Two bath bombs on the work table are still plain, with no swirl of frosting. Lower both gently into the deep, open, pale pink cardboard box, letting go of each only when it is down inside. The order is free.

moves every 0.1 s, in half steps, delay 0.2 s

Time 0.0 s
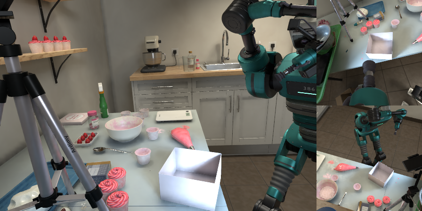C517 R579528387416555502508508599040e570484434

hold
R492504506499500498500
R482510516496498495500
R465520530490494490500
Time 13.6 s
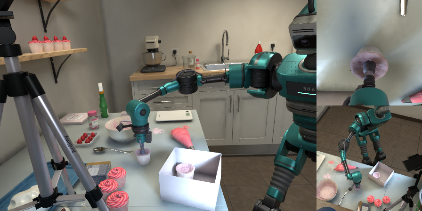C517 R480607441500600500512500599000e532546486

R503418498
R510406490
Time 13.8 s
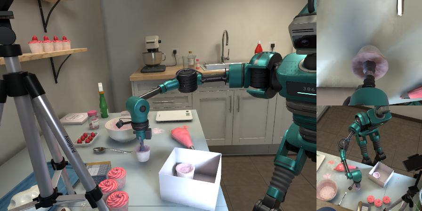C517 R480600441500600499512501599000e532543487

R518404480
R535418463
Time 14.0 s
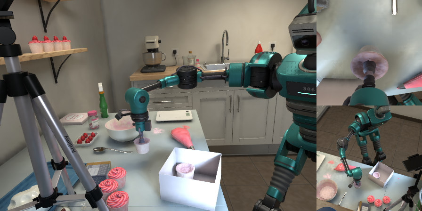C517 R481590440499600499512501599000e532539488

R551436444
R560462432e496476481
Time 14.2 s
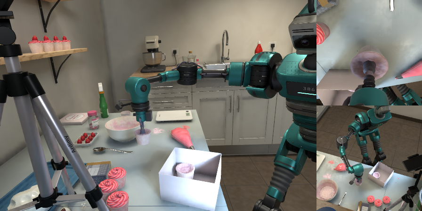C517 R484580436499600499512501599000e532536488

R565482426
R568494424
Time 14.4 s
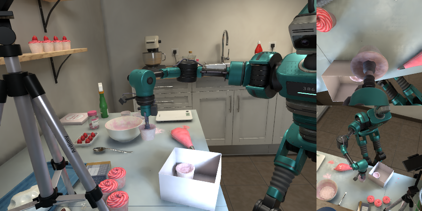C517 R491576429499600500512500599000e532533486

R570498422
R570500422
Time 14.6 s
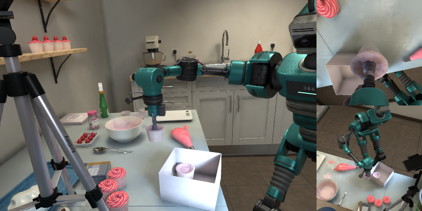C517 R499575420499600500512500599000e531533482

R570500422
R568500424
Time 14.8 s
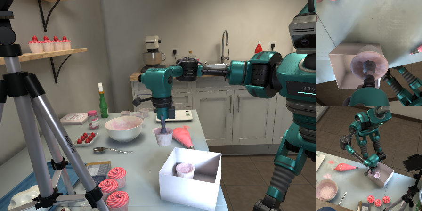C517 R504575414499600500512500599000e531532480

R568500424
R565502426e502494437
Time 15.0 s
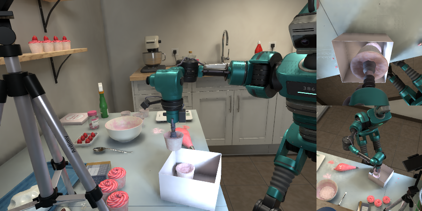C517 R512575405500600500512500599000e530532475

R558506433e505492442
R539514455
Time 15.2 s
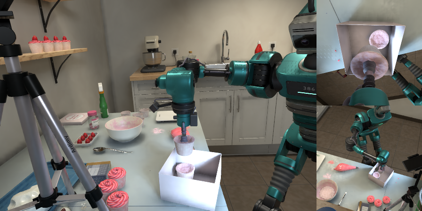C517 R522575395500600500512500599000e531532464

R521522478
R507516493
